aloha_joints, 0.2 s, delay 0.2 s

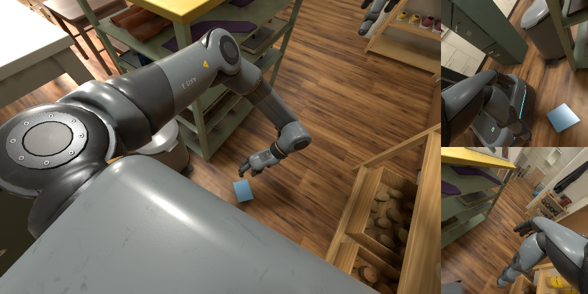R joints 86 42 -39 80 -123 99 -135, 616 -34 869, 0 0 -100, 100 0 0, 96, tips 17 -13 122, 29 106 123, 6 107 125, -18 107 121. L joints 85 17 -120 70 -58 79 8, 383 29 403, -9 -10 -99, 70 -71 1, 96, tips 16 13 122, 29 -106 124, 6 -107 125, -13 -40 67. Torso joints 307. Base. Head 30 62. Camera 106 32 1042, 41 24 -88, 50 -87 0
[1.492, 0.304, -2.096, 1.228, -1.012, 1.371, 0.133, 1.00, 0.016, 0.013, 0.122, 0.029, -0.106, 0.124, 0.006, -0.107, 0.125, -0.013, -0.040, 0.067, 1.501, 0.730, -0.689, 1.403, -2.139, 1.729, -2.364, 1.00, 0.017, -0.013, 0.122, 0.029, 0.106, 0.123, 0.006, 0.107, 0.125, -0.018, 0.107, 0.121, 0.307, 0.000, 0.000, 0.000, 0.525, 1.081]

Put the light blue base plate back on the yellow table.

[1.487, 0.305, -2.092, 1.225, -1.017, 1.374, 0.133, 1.00, 0.016, 0.013, 0.122, 0.029, -0.106, 0.124, 0.006, -0.107, 0.125, -0.013, -0.040, 0.067, 1.498, 0.728, -0.686, 1.403, -2.143, 1.731, -2.365, 1.00, 0.017, -0.013, 0.122, 0.029, 0.106, 0.124, 0.006, 0.107, 0.125, -0.018, 0.107, 0.121, 0.301, 0.000, 0.000, 0.000, 0.525, 1.081]
